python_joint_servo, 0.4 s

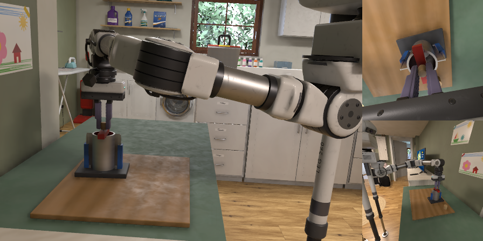R joints -10 101 86 86 78 94 22, 707 -319 152, -1 -2 -100, 99 -15 0, 14. Torso joints 635. Base. Camera 671 621 372, -19 -96 -21, -98 18 5
arm.servo_j([-0.172, 1.771, 1.502, 1.498, 1.367, 1.638, 0.382])
arm.gripper.move(0.014)
torso.move(0.635)
base.move(0.000, 0.000, 0.000)

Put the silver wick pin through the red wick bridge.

arm.gripper.move(0.034)
